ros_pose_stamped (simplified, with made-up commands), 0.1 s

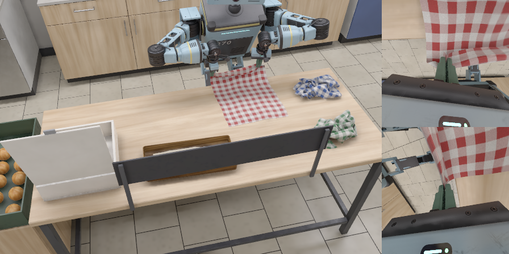R 290 -169 78, -21 1 -98, 98 -1 -21, 3. L 281 122 83, -21 0 -98, -26 -96 5, 2. Base. Camera 1966 -582 1386, -69 11 -71, 19 98 -3
right_pose: {position: {x: 0.2902, y: -0.1694, z: 0.0782}, orientation: {x: -0.707, y: -0.699, z: 0.072, w: 0.079}}
right_gripper: {position: 0.0028}
left_pose: {position: {x: 0.2810, y: 0.1217, z: 0.0832}, orientation: {x: 0.986, y: -0.132, z: -0.105, w: 0.013}}
left_gripper: {position: 0.0024}
base: {forward: 0.0000, left: 0.0000, turn_left: 0.000}

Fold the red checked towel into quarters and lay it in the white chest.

right_gripper: {position: 0.0059}
left_pose: {position: {x: 0.2810, y: 0.1218, z: 0.0834}, orientation: {x: 0.985, y: -0.133, z: -0.105, w: 0.013}}
left_gripper: {position: 0.0164}
base: {forward: 0.0000, left: 0.0001, turn_left: 0.000}
